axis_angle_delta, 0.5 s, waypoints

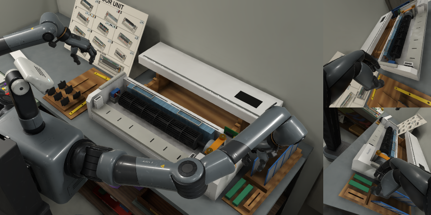R 421 -618 178, -14 -13 -98, 29 94 -17, 32, tips 17 23 123, 26 71 125, 6 71 124, -13 40 66. L 515 209 255, 3 0 -100, -66 75 -2, 35, tips 17 -21 124, 26 -73 125, 6 -73 124, -13 -41 66. Base. Camera -378 -718 1165, 62 37 -69, 51 -86 0

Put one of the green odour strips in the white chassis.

right position: -2.1 -2.5 -9.3; rotation: -0.17 0.43 0.89 5.2; gripper: 3.2; thumb: 0.0 0.0 0.0; index: 0.0 0.0 0.0; middle: 0.0 0.0 0.0; ring: 0.0 0.0 0.0
left position: 0.0 0.0 0.0; gripper: 3.6; thumb: 0.1 0.0 -0.1; index: 0.0 0.0 0.0; middle: 0.0 -0.1 0.0; ring: 0.0 0.0 0.0
